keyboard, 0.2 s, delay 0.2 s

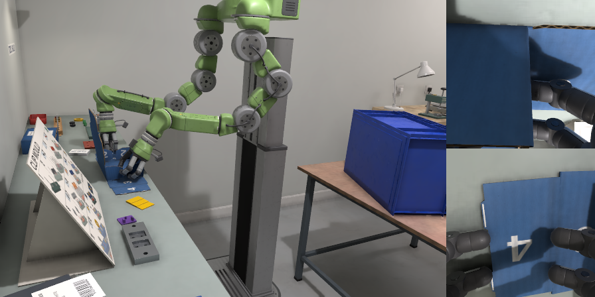R -472 501 1473, 10 98 -19, 44 -21 -87, 48, tips 18 -32 131, 18 32 130, -18 32 131, -18 -33 130. L -337 489 1198, -53 80 -28, 47 0 -88, 0, tips 19 7 129, 18 -5 129, -18 -7 129, -18 8 129. Base. Camera 505, 2 29 96, 100 -5 0

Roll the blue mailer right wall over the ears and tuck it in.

R> d1 r6 k2 l1 thumb 1 1 0 ring 0 1 0
